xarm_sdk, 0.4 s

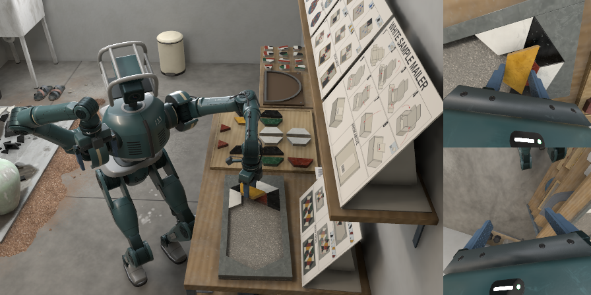R 321 -266 1161, 0 0 -100, 0 100 0, 110. L 535 227 904, -1 0 -100, -43 90 0, 48. Base. Camera 1554 -581 2130, -66 44 -61, 57 82 -3
right.set_servo_cartesian([320.6, -266.2, 1160.5, 180.0, 0.0, -180.0])
right.set_gripper_position(850)
left.set_servo_cartesian([535.2, 226.5, 904.4, 179.7, -0.6, -154.8])
left.set_gripper_position(374)
base.move(0.0, 0.0, 0.0)

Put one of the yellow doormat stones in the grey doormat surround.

right.set_servo_cartesian([320.2, -266.0, 1160.7, 180.0, 0.0, -180.0])
left.set_servo_cartesian([561.4, 212.7, 893.4, 179.8, -0.3, -157.9])
left.set_gripper_position(299)
